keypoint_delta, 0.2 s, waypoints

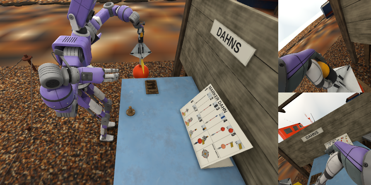R -163 369 519, 24 47 85, 96 0 -27, 96, tips 15 -12 123, 21 106 124, 4 106 125, -13 107 122. L 7 540 1285, 1 100 0, -34 0 -94, 56, tips 15 -12 124, 23 -82 125, 6 -82 125, -10 -40 66. Base. Camera 1658, -1 71 71, 100 2 0

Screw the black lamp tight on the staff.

R499499501500501500500501500t500500500i500500500r500500500 L500500501500500503497500495t500498500i500502500m500502500r500500500 B500500500
